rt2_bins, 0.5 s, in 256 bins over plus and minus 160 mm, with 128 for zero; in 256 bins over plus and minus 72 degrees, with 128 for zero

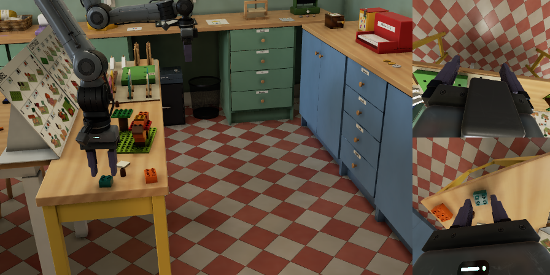R 219 -680 805, 0 0 -100, -99 13 0, 43. L 495 171 894, 0 0 -100, 0 -100 0, 94. Base. Camera 416 -1845 1389, 6 91 -40, 100 -9 -4

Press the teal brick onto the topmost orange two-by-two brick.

0 129 129 109 128 128 127 139 128 128 128 128 128 128 0 128 128 128
